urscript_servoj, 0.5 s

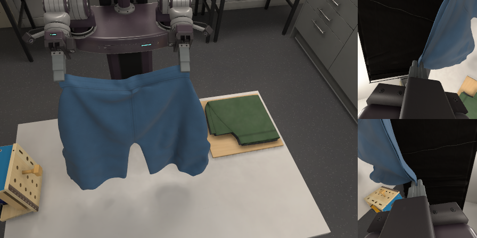R joints 3 -9 13 133 -2 -20 -90, 492 -206 538, 89 -3 -45, 45 1 89, 3. L joints -4 -8 14 132 -2 -20 -86, 498 154 535, 89 -8 -45, -46 0 -89, 4. Torso joints 837. Base. Camera 1116 -8 1139, -58 15 -80, 18 98 5
servoj([0.0470, -0.1598, 0.2232, 2.3239, -0.0380, -0.3528, -1.5675]) # right
rq_move(246) # right
servoj([-0.0736, -0.1419, 0.2407, 2.2955, -0.0334, -0.3541, -1.5010]) # left
rq_move(244) # left
set_torso([0.837])
set_base([0.000, 0.000, 0.0000])

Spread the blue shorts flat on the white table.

servoj([0.0526, 0.1857, 0.2625, 1.9479, -0.0296, -0.5411, -1.5711]) # right
rq_move(241) # right
servoj([-0.0684, 0.2071, 0.2757, 1.9143, -0.0302, -0.5330, -1.5197]) # left
rq_move(238) # left
set_base([0.000, 0.000, 0.0001])
